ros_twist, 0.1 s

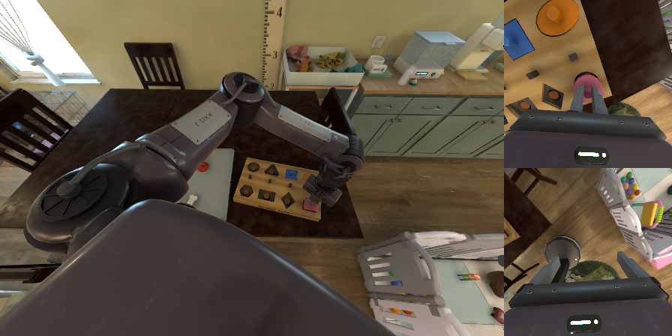R 431 -410 300, 0 0 -100, 0 -100 0, 110. L 463 -3 71, 0 0 -100, -11 -99 0, 15. Base. Head 35 55. Camera 116 37 674, 47 33 -82, 57 -82 0

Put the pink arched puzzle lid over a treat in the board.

right_twist: {linear: {x: -0.001, y: 0.005, z: 0.002}, angular: {x: 0.00, y: 0.00, z: 0.00}}
right_gripper: {position: 0.110}
left_twist: {linear: {x: 0.000, y: 0.001, z: -0.020}, angular: {x: 0.00, y: 0.00, z: 0.00}}
left_gripper: {position: 0.011}
cmd_vel: {linear: {x: 0.000, y: 0.000}, angular: {z: 0.00}}
head: {pan: 0.00, tilt: 0.00}
